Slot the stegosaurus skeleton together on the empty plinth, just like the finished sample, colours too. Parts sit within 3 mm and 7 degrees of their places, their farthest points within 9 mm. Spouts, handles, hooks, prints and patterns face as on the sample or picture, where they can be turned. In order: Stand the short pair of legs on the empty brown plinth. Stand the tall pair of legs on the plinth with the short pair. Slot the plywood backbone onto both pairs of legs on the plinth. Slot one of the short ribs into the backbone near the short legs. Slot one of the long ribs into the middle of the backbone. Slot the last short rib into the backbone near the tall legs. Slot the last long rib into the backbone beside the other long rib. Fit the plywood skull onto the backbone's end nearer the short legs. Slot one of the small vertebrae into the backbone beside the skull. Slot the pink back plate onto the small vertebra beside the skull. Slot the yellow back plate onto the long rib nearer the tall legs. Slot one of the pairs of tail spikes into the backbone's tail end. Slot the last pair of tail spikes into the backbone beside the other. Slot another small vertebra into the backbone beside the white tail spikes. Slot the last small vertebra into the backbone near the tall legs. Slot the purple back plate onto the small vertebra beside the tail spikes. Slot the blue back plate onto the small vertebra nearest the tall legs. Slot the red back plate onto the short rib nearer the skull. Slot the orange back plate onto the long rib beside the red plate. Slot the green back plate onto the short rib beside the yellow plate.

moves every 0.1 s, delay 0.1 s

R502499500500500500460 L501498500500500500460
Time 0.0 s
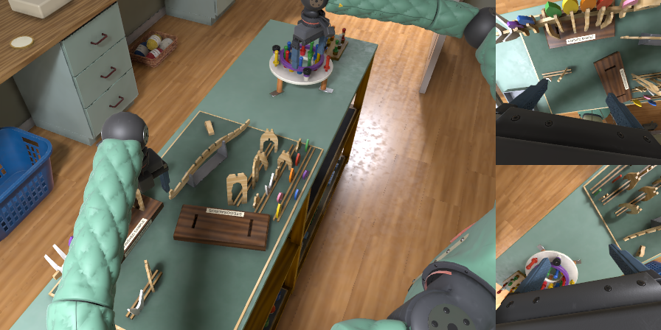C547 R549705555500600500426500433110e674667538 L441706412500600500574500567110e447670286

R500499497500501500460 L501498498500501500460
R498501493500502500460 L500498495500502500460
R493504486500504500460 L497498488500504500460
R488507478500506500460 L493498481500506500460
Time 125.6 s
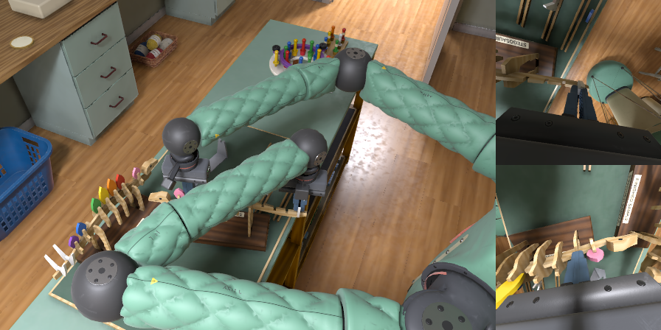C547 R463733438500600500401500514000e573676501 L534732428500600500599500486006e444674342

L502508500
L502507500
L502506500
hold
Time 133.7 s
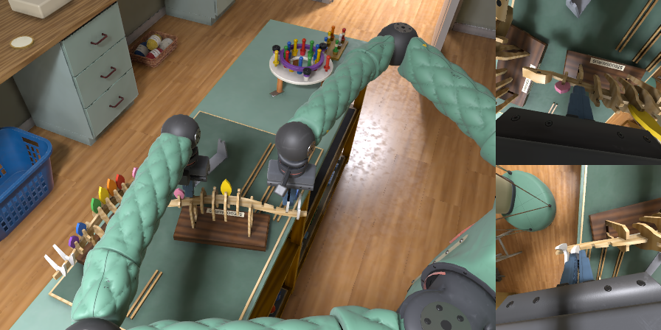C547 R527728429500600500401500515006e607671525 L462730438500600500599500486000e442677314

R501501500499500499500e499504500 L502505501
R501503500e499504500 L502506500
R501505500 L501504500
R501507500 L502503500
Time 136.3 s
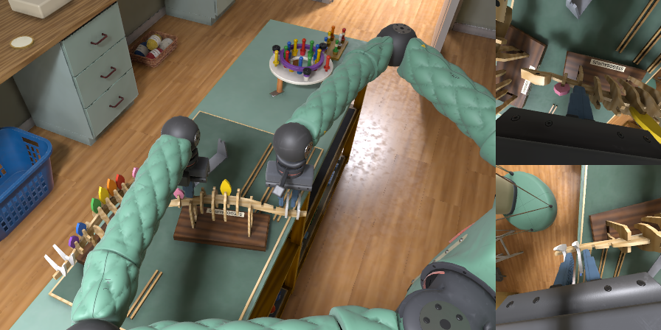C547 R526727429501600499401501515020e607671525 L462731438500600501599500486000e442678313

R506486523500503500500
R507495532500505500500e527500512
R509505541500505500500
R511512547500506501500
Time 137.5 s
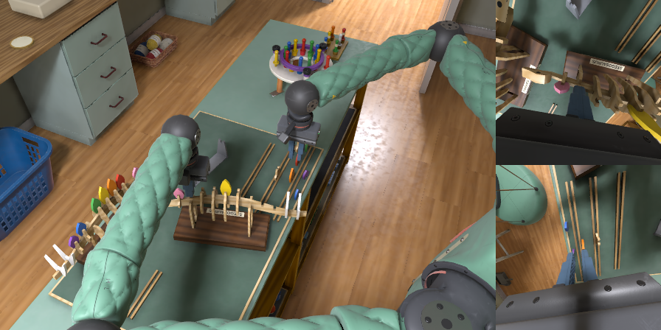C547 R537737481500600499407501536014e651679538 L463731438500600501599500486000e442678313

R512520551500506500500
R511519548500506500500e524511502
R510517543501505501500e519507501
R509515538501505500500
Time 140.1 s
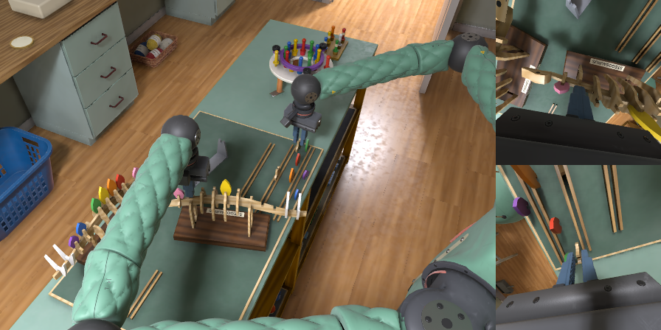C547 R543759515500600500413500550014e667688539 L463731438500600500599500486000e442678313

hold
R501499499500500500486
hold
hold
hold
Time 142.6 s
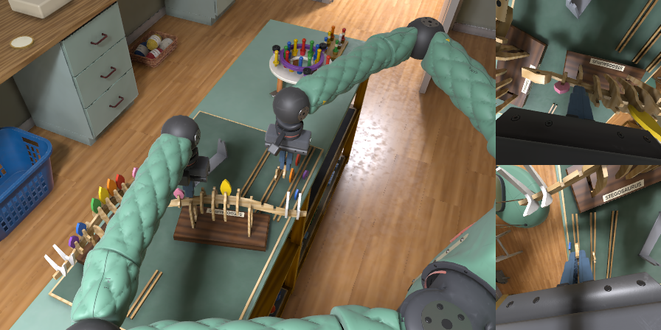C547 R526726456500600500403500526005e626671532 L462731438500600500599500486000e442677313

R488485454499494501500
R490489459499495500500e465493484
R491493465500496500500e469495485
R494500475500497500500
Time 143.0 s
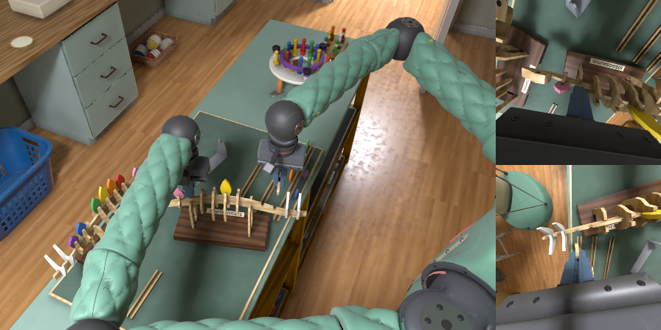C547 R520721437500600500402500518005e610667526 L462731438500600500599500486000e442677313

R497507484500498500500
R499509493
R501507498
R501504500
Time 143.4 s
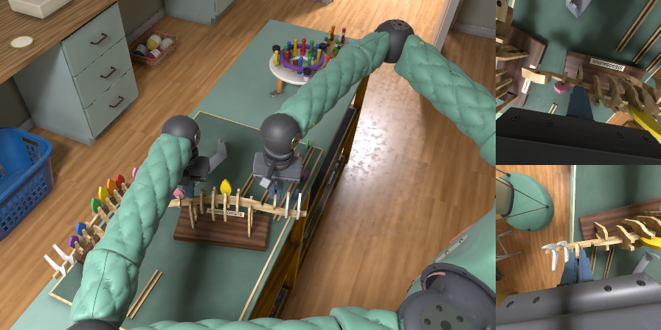C547 R518723429500600500401500515005e603668522 L462731438500600500599500486000e442677313

hold
hold
hold
hold
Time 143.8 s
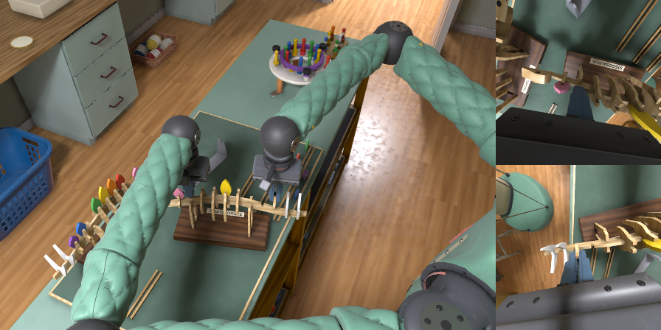C547 R518724429500600500401500515005e603669522 L462731438500600501599500486000e442677313

hold
R502498501
R503498501
hold
hold
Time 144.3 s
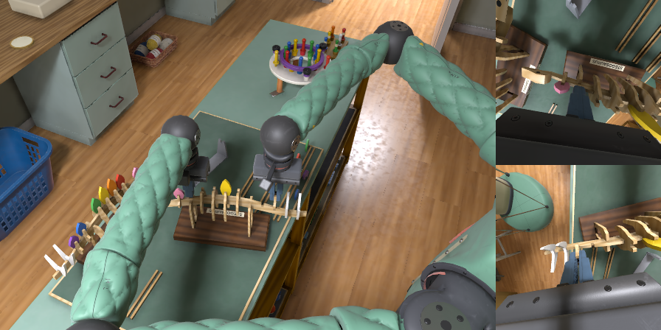C547 R518724430500600500401500515005e603668522 L462731438500600500599500486000e442677313

hold
R501500499 L501501500
R501502499 L501504500
R502505500 L501505500
R502506500 L501504500
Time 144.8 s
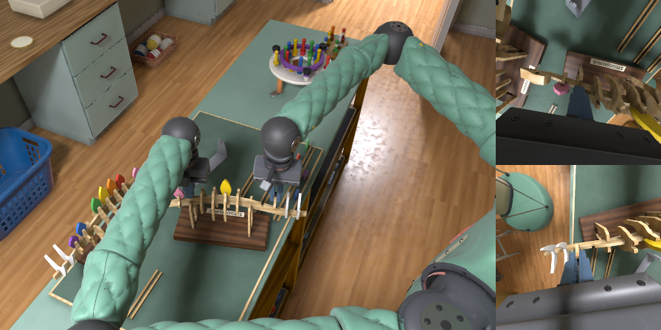C547 R518725430500600500401500515005e603669522 L462733438500600500599500486000e442678313

R502507500 L501503500
R501507499 L502502500
R502508500
R502509500
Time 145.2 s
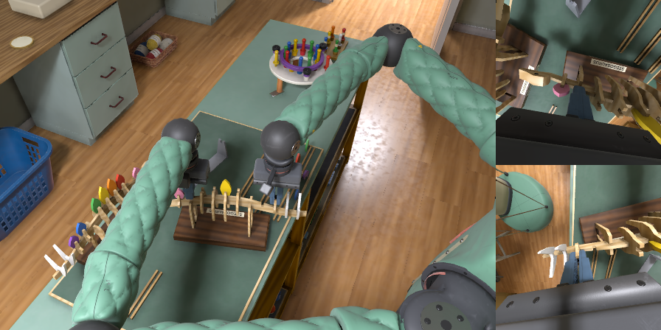C547 R519728430500600500401500515005e603671523 L462733438500600501599500486000e442678313

R502509500 L502502500499500500500
R502509500501500500500
R501511500
R501512500
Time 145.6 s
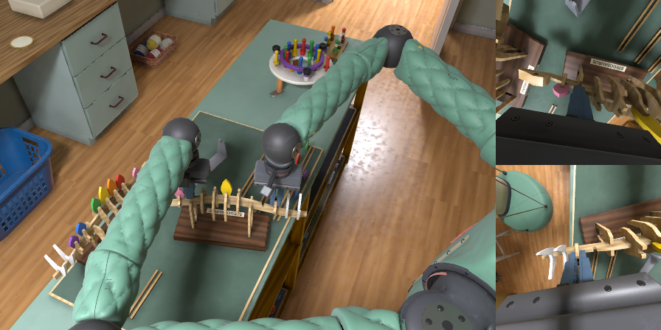C547 R519729430500600501401500515006e603672523 L463733438500600500599500486000e442678314

R501512500
hold
hold
hold
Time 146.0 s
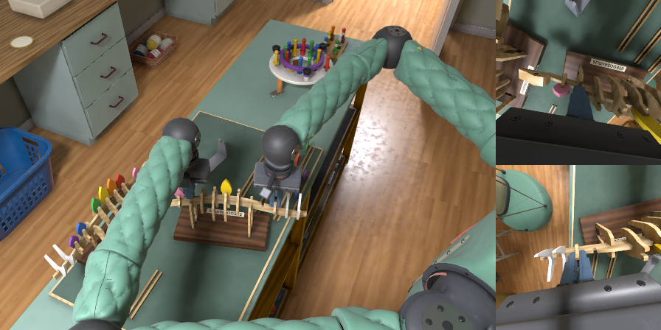C547 R518731430500600501401500515006e603672522 L462733438500600500599500486000e442678314

R502499500
R501495500499500501500
hold
R500496501
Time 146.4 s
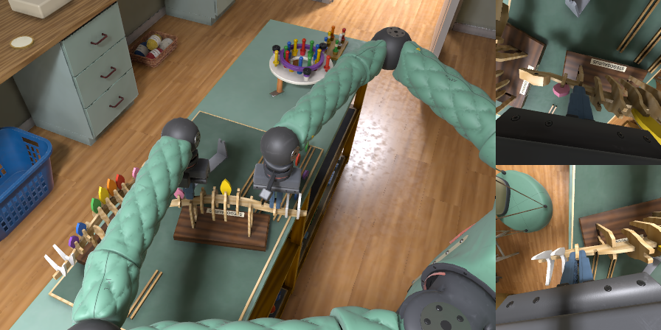C547 R518732430500600500401500515005e603673523 L462733438500600500599500486000e442678314

R500498501
R501499500
R501500499
R501501499
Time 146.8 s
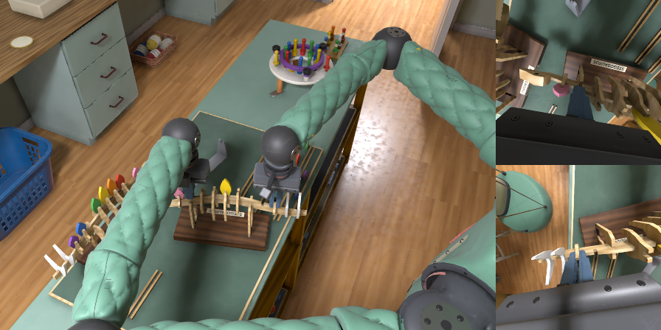C547 R518732430499600500401499515005e603673523 L462733438500600500599500486000e442678314

R501502499
R501504500500500499500
R502505500
R501507500
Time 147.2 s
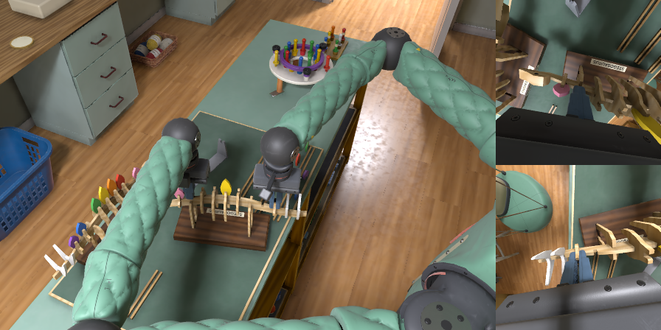C547 R518732430500600500401500515005e603674523 L462733438500600500599500486000e442678314

hold
R501507500500500500500
L501502500
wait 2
R502508500
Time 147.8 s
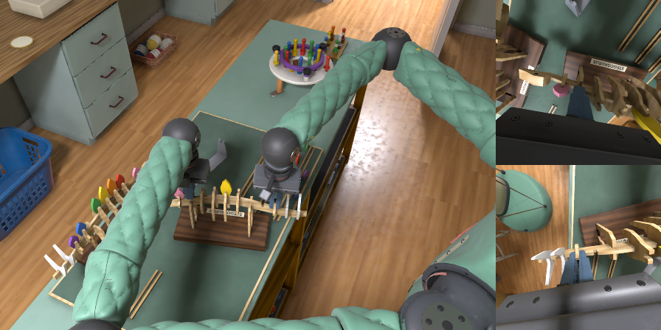C547 R518732430500600500401500515005e603674523 L462733438500600500599500486000e442678314

R502509500
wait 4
R502509500
hold
hold
R502509500
hold
hold
R501504500
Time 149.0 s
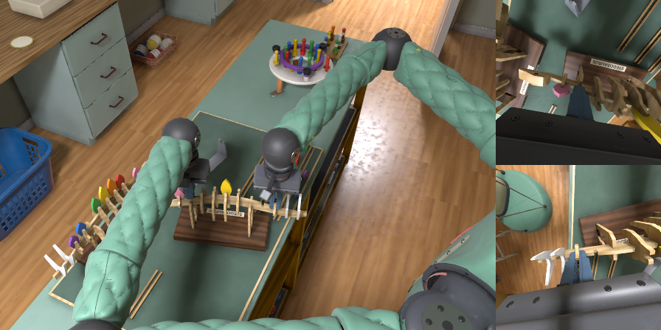C547 R518733430500600500401499515005e603674523 L462733438500600500599500486000e442678314

R501500500499500500510
R501499499500500500509
hold
hold
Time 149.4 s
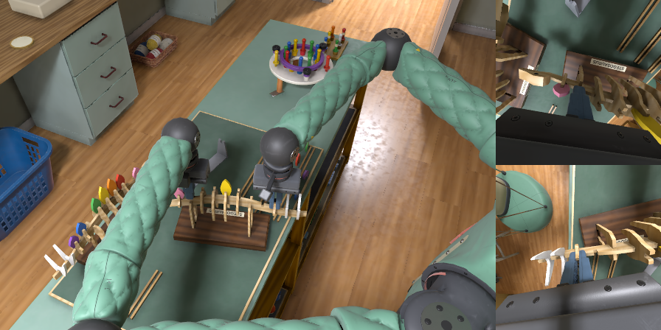C547 R518733430500600500401500515005e603674523 L462733438500600500599500486000e442678314

R502499500
hold
hold
R501495500
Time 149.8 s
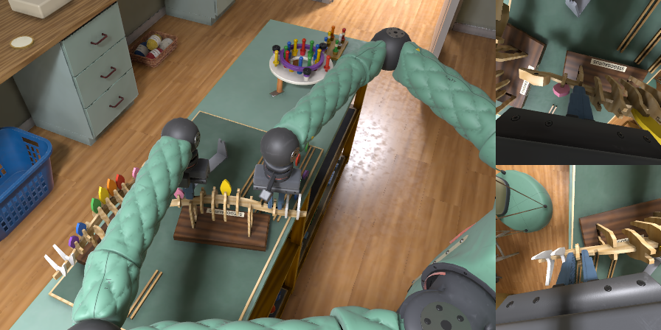C547 R518732430500600500401500515014e603674523 L462733438500600500599500486000e442678314

R501492500499500500486
hold
hold
hold
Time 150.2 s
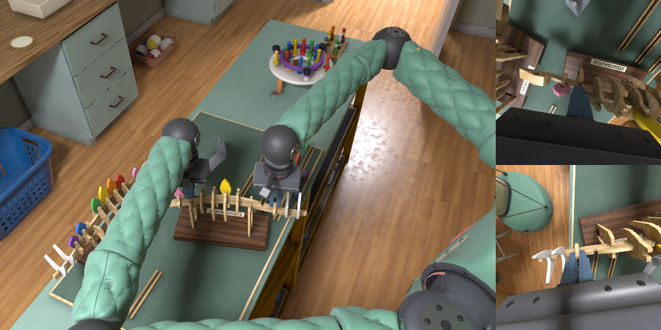C547 R518731430500600500401500515005e603673523 L462733438500600500599500486000e442678314

hold
R502500500
R502502500
R502504500
R502504500
hold
R502503500
hold
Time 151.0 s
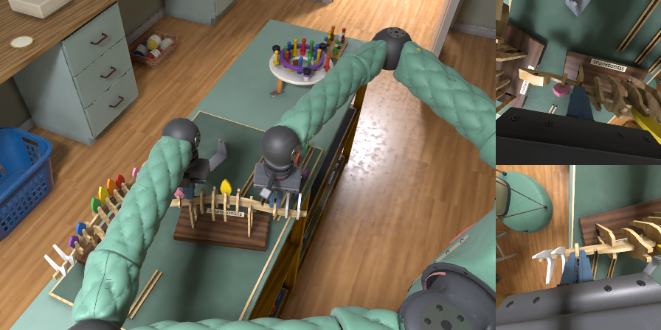C547 R518732430499600499401499515005e603674523 L462733438500600500599500486000e442678314

hold
R502502500
R502501500500500500500
hold
R502500500500500500515
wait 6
R502499500
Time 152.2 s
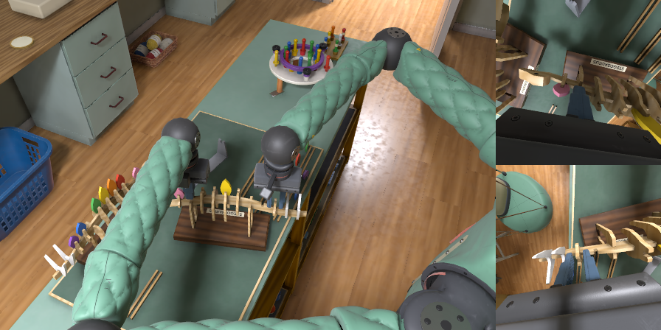C547 R519732430499600499401500515020e603674523 L462733438500600500599500486000e442678314

R502498500
R502493500 L502498500
R501487500 L502494500
R501479503 L502491500
R502474507500501500500 L502490500
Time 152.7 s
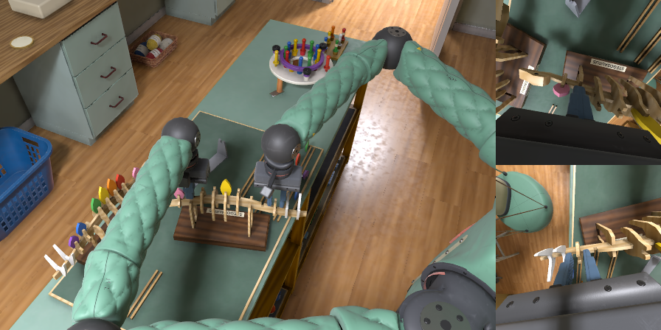C547 R519730430500600499401500515020e604673523 L462733438500600500599500486000e442678314

R504476516500503500500e512489505
R505484524500504500500
R505496532500505500500 L501499500
R505504538500506500500
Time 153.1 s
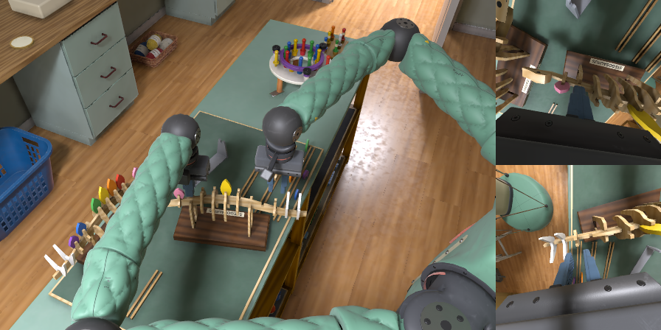C547 R520721436500600499402500518020e609668525 L463730438500600500599500486000e442677314

R505513544500507500500
R506520548500508500500
R507525550500508500500
R507526549501508500500
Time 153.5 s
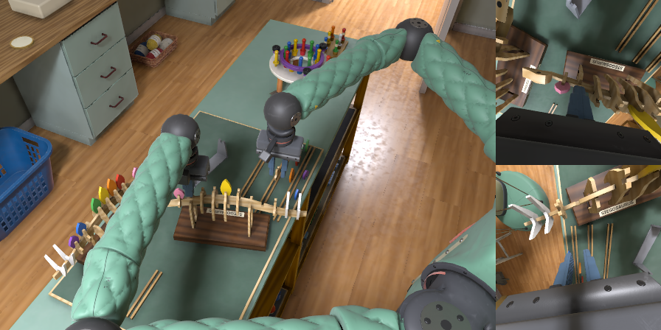C547 R521728456500600499404500529020e625674532 L462731438500600500599500486000e442677314

R506526548501508500500e525514508
R506528547501508500500
R505526541500507500500
R505525533500505500500
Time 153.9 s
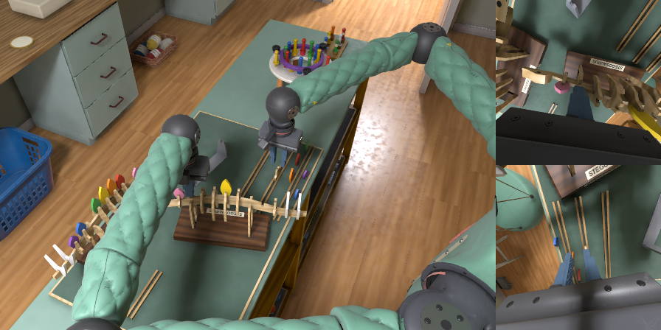C547 R523739476500600500408500540020e636679536 L462731438500600500599500486000e442678313

R503524521501503500500
R502523511501502500500
R501517503
R501510500
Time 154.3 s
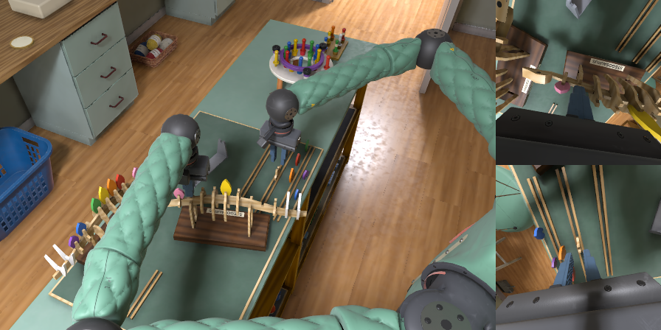C547 R524749484500600500410500543020e638683536 L462730438500600500599500486000e442678313

R501504499500500501500
hold
hold
hold
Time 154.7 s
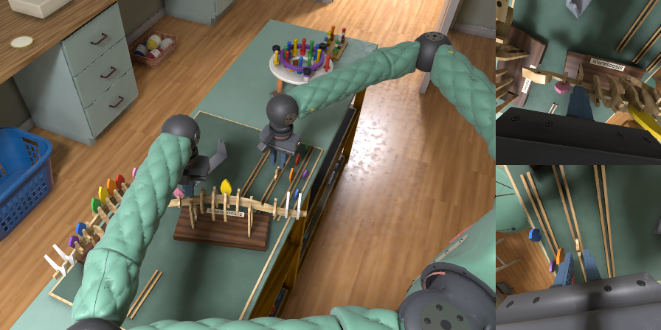C547 R524752484500600500410500544020e639685536 L462730438500600500599500486000e442678314

hold
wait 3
R501503500
R501507500500499500500
R501513500
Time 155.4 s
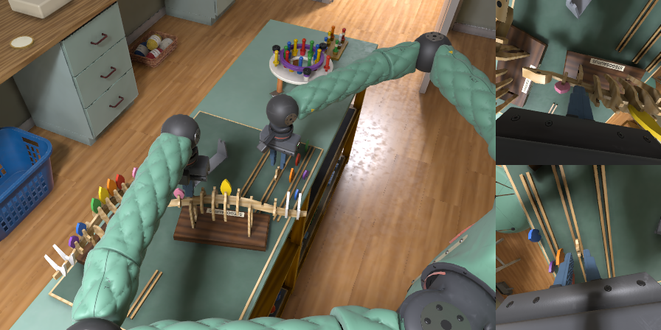C547 R524753484500600500410500544020e639685536 L462731438500600500599500486000e442678313

R501515500500499500500
R501513500
R501508500
hold
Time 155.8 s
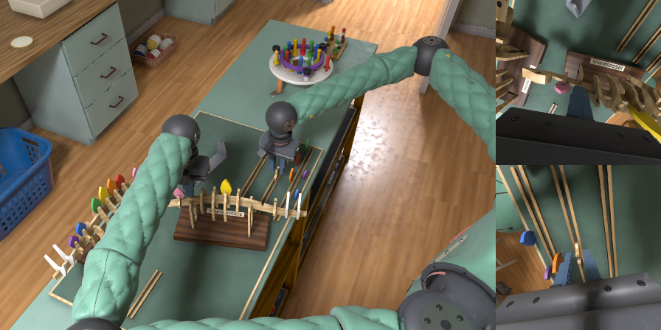C547 R524759484500600500409500542020e638689536 L462731438500600500599500486000e442678313

hold
R501499500500500500480
hold
hold
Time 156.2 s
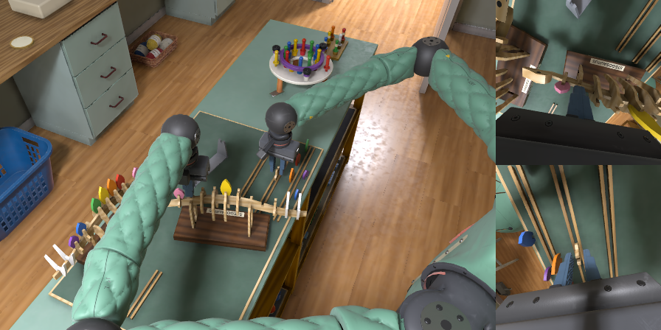C547 R524759484500600500409500542008e638689536 L462731438500600500599500486000e442678313

hold
R502497500
R502493500
R501487499
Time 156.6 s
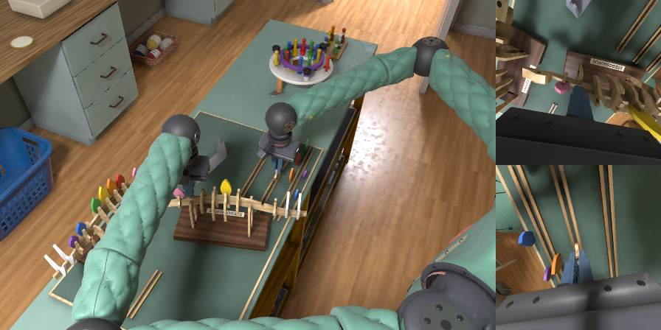C547 R524758484500600500409500542005e638689536 L462731438500600500599500486000e442678313

R499479494500499500500
R498472487500498500500e489486498
R495468475500496500500
R492466465500495500500
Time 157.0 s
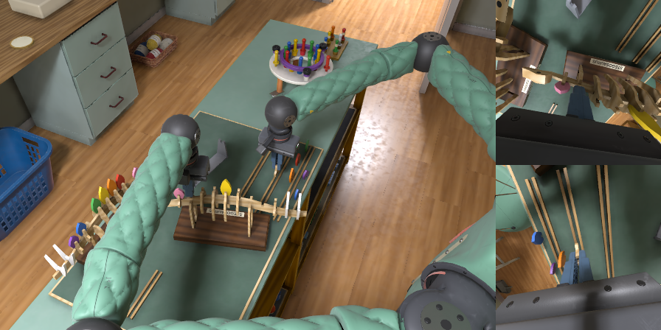C547 R522748479500600500408500540005e635683535 L462731438500600500599500486000e442678313

R490467459499494500500
R490467458499493500500
R490467457499493500500
R491468457500493501500
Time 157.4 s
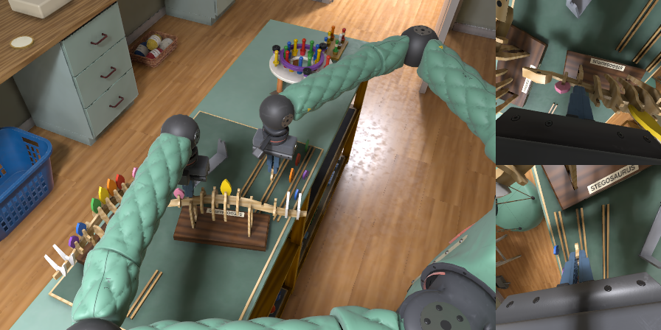C547 R518737464500600500405501532005e626678533 L462731438500600500599500486000e442678313

R491466457500493501500
R491467458500493500500
R490468458499494500500
R491472461499494500500e470486485
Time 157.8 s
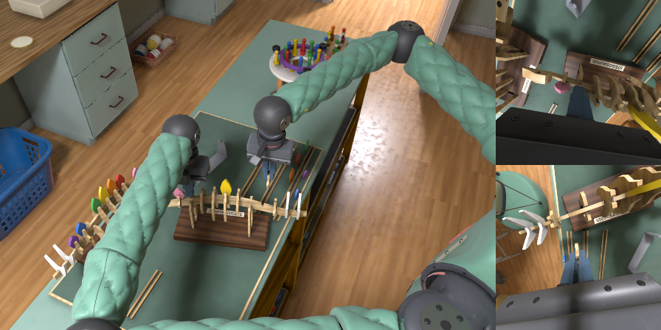C547 R514723446500600500403500522005e613671527 L462731438500600500599500486000e442678314

R493481466500495500500
R494490473500496500500
R497502481499497500500
R499509489
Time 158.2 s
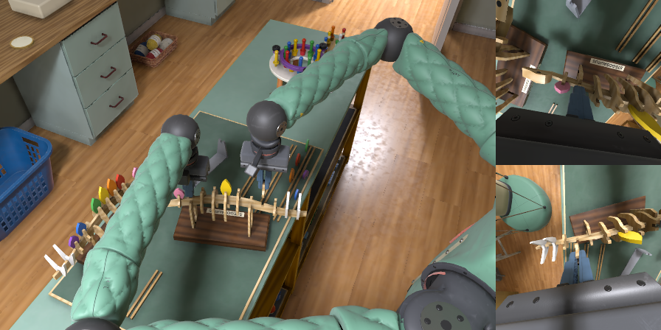C547 R510718432500600499401501515005e601666521 L462731438500600500599500486000e442677314

R500511496500499501500
R501508498
R501504499
hold
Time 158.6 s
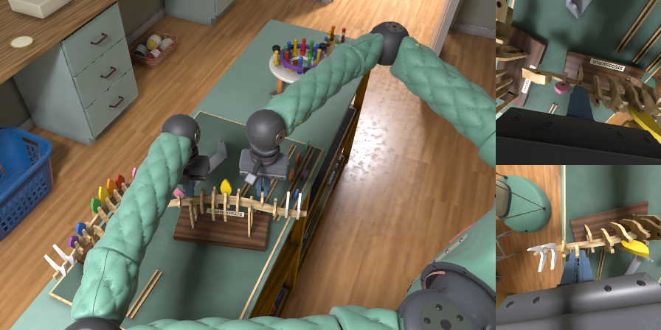C547 R510722431500600499401500514005e600668520 L462731438500600500599500486000e442677314

hold
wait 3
R502498500
R503498500
hold
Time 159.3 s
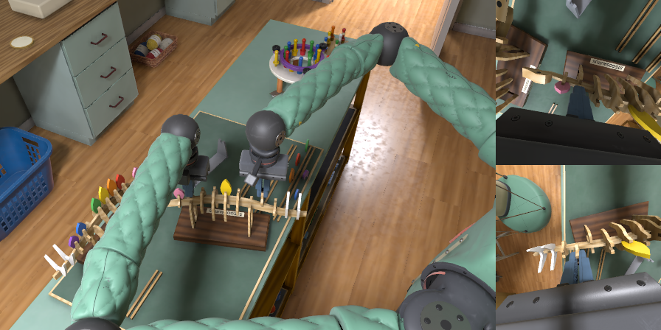C547 R510722431500600499401500514005e599668520 L462731438500600500599500486000e442677314

hold
R501499500
hold
R501500500501500500500 L501500500500501500500
R501501500502500500500 L502503500
R501503500 L502505500
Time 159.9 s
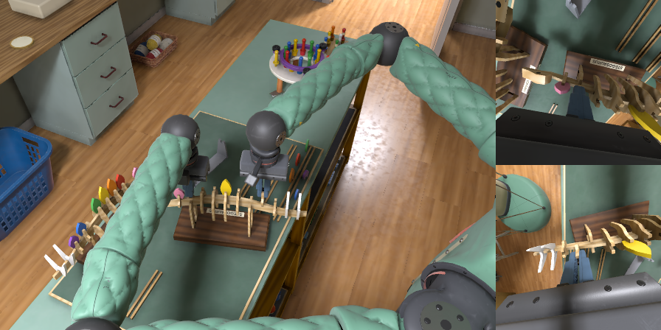C547 R510722431500600500401500514005e600668520 L462731438500600500599500485000e442677314

R502505500501500500500 L502505500
R502507500 L501504500
R502507500 L501502500
R501507500 L501502500
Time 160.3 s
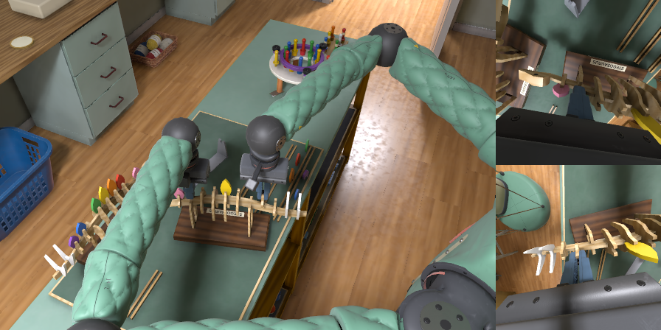C547 R510725431500600501401500514005e599669520 L462733438500600500599500485000e442678314

R501509500
R501509499501500500500
R502509500
R502511500
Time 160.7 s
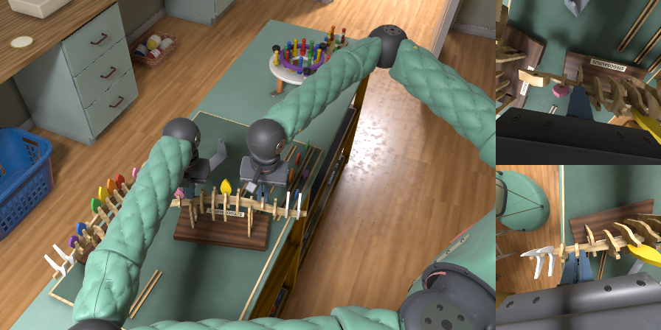C547 R510727431500600502401499515005e599670520 L462733438500600500599500485000e442679314

R502509501
R502505501
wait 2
R502503500
R502501500
hold
R502501500500500500515
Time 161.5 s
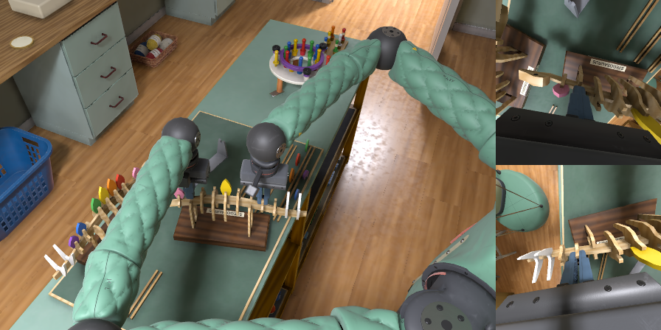C547 R510729431499600502401499515005e598671520 L462733438501600500599499485000e442679314

hold
hold
R502499500
R502497500
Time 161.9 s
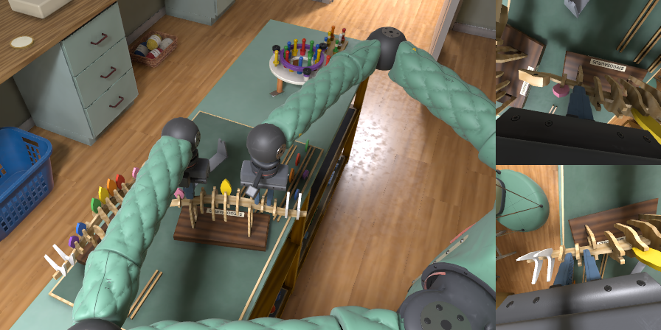C547 R511730431499600502401499515020e598672520 L462733438501600500599499485000e442679314

R502493500 L501498499
R502488500 L501494499
R503481503500501500500 L502491500
R506477507500502500500 L502490500
